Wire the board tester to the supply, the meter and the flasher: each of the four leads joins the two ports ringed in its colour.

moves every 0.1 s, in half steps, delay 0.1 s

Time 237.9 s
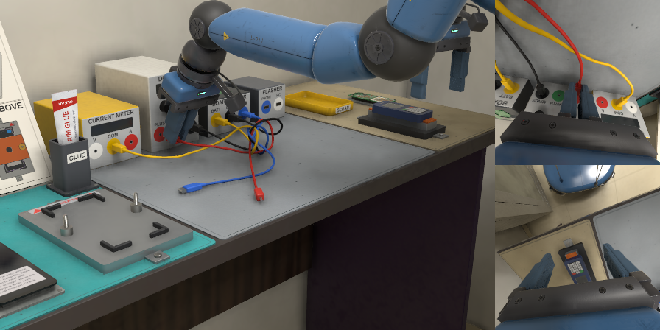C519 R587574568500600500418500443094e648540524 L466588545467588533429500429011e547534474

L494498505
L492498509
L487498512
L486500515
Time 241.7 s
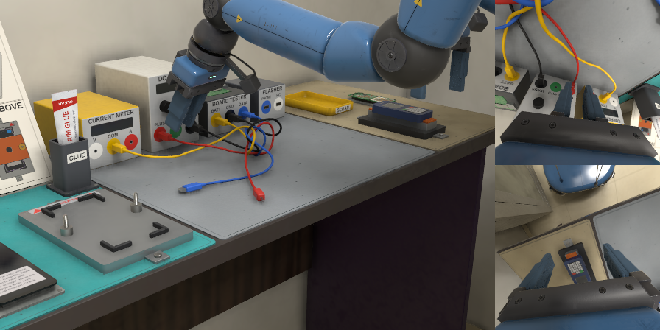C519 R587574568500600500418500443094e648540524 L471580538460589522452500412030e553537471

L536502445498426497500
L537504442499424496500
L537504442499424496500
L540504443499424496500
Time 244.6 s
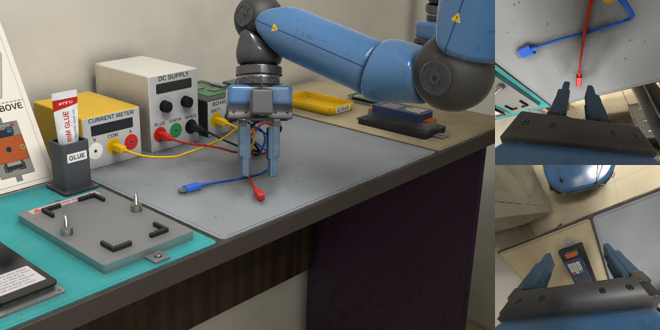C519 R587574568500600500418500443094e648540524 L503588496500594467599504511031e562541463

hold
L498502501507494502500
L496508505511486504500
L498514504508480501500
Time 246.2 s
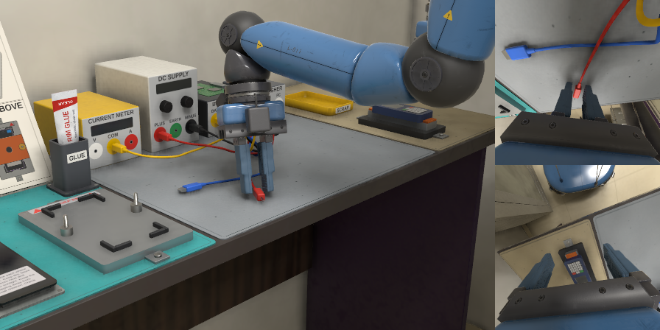C519 R587574568500600500418500443094e648540524 L503594497509595471596500528011e560540464

hold
hold
hold
L500492500501500502500
L498482501504502505500
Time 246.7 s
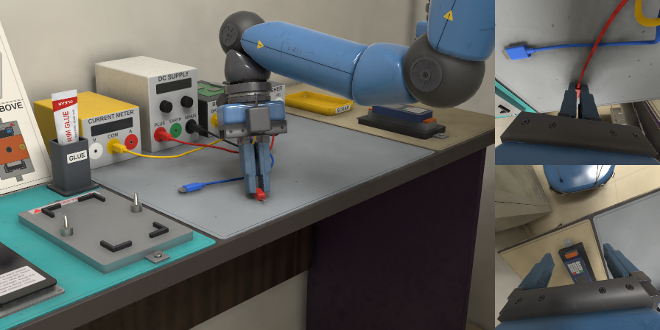C519 R587574568500600500418500443094e648540524 L503594497509595471596500528011e560540464

L497468502508504511500
L495454504512506516500
L490452507511516514500
L483456510504528509500
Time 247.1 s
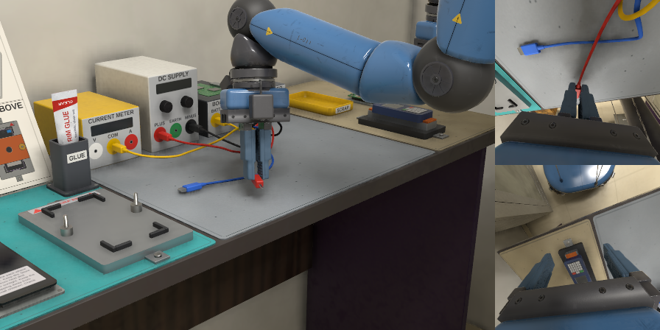C519 R587574568500600500418500443094e648540524 L502586498499597477597507524011e564541461

L472470516494544502500
L464484522486556495500
L460494527484562489500
L459496528485566486500
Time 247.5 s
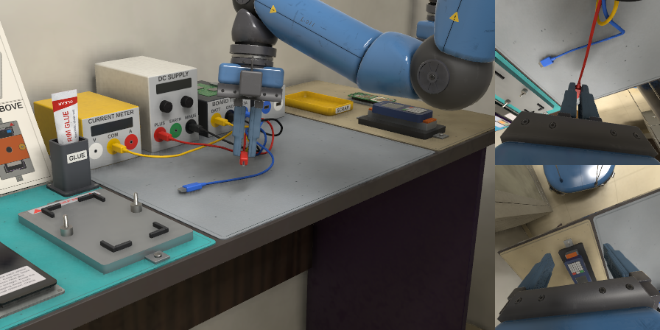C519 R587574568500600500418500443094e648540524 L496581502491596474599507488011e559540466

L458496527491570492500
L457498530498574497500
L456498531500574500500
L457496532501574502500
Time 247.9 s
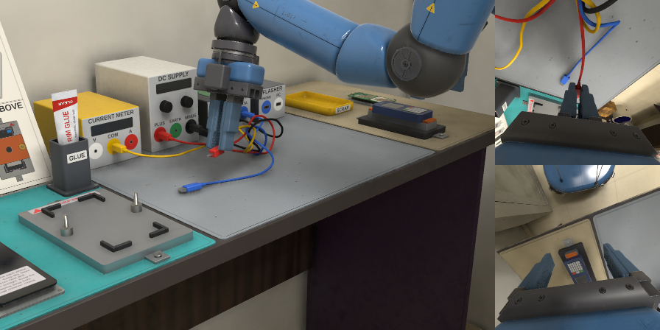C519 R587574568500600500418500443094e648540524 L486581508482595476578499438011e555538470

L457498532501576502500
L458500534500576500500
L458500534500574500500
L458498534500574500500
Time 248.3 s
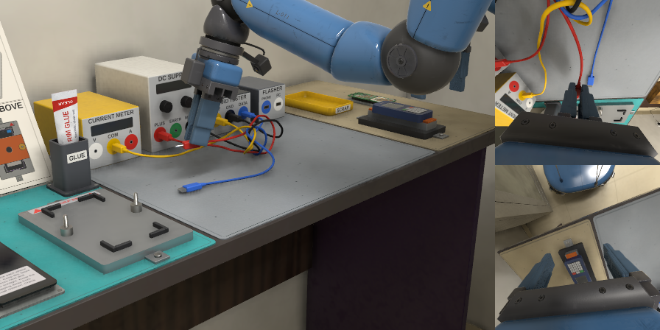C519 R587574568500600500418500443094e648540524 L476580516471595490532500405011e552537470

L459496536500574500500
L461498534500574500500
L462498533500574500500
L464498532500574500500
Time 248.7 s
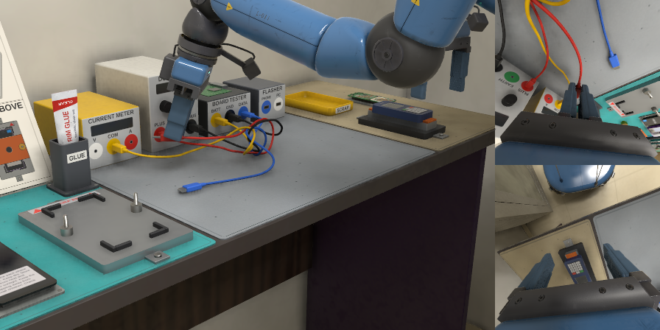C519 R587574568500600500418500443094e648540524 L467580523471595507476500403011e547535472

L464502532500568500500
L467512530500556500500
L474522525500540500500
L480528520500524500500
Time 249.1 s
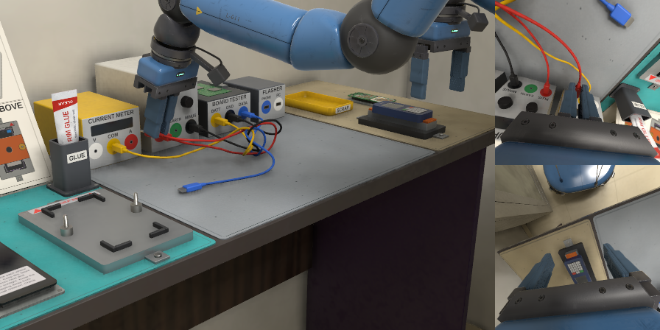C519 R587574568500600500418500443094e648540524 L459582530477595519434500425011e538530475

L486528515
L488522511501502502500
L493512508
L496502505
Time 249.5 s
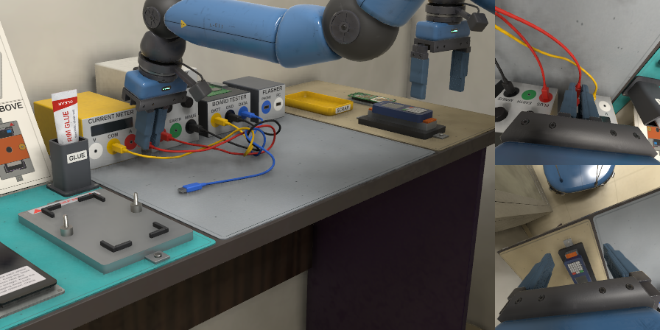C519 R587574568500600500418500443094e648540524 L456588533478595521429500430011e535528477

hold
L500500500
L500500500
hold
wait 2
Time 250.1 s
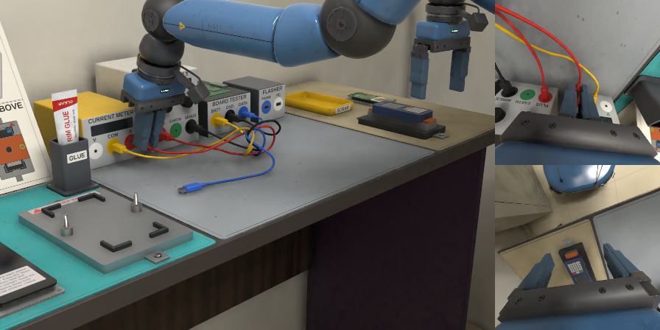C519 R587574568500600500418500443094e648540524 L455588534478595521429500429011e535527477

L498500501504500502500
L495502504506500505500
L494502505506500505500
L492500509505502504500
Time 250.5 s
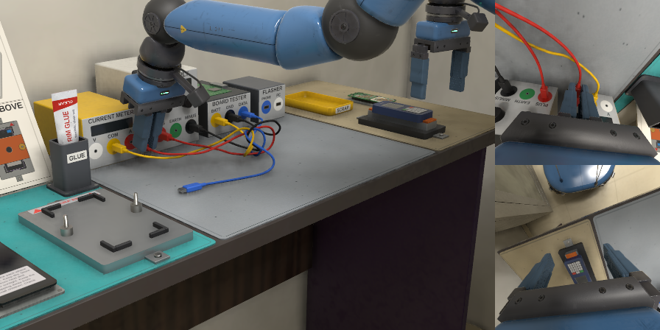C519 R587574568500600500418500443094e648540524 L455588534476594525429500429011e536528476

L490498513
L486498515
L482498519
L478498524
